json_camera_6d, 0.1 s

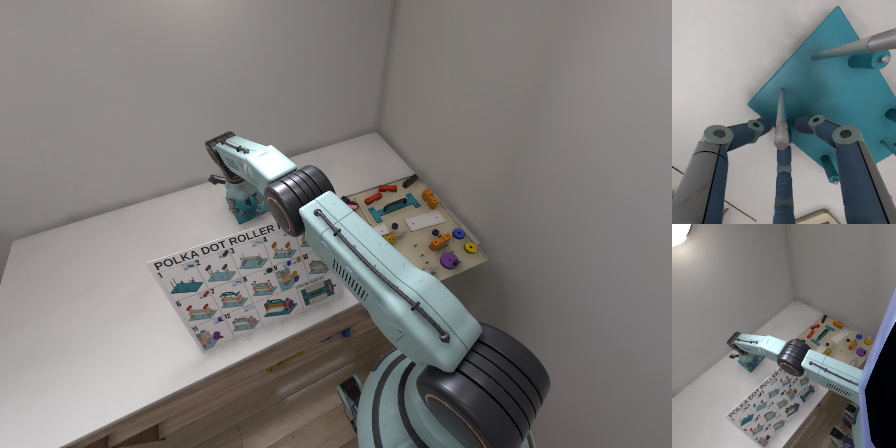R -297 -53 887, -3 57 82, 67 -60 43, 31, tips 0 -24 147, 21 11 146, -20 12 147. Base. Head -26 54. Camera 732, 0 -58 -81
{"arm": {"position": [-0.297, -0.053, 0.887], "rotation": [-0.737, -0.568, 0.366, 0.675, -0.598, 0.432], "gripper": 0.031, "thumb": [0.000, -0.024, 0.147], "index": [0.021, 0.011, 0.146], "middle": [-0.020, 0.012, 0.147]}, "base": [0.000, 0.000, 0.000], "head": [-0.452, 0.948]}

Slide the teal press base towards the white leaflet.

{"arm": {"position": [-0.297, -0.051, 0.889], "rotation": [-0.738, -0.568, 0.365, 0.675, -0.599, 0.432], "gripper": 0.032, "thumb": [0.000, -0.024, 0.147], "index": [0.021, 0.012, 0.146], "middle": [-0.021, 0.012, 0.146]}, "base": [0.000, 0.000, 0.000], "head": [-0.452, 0.948]}
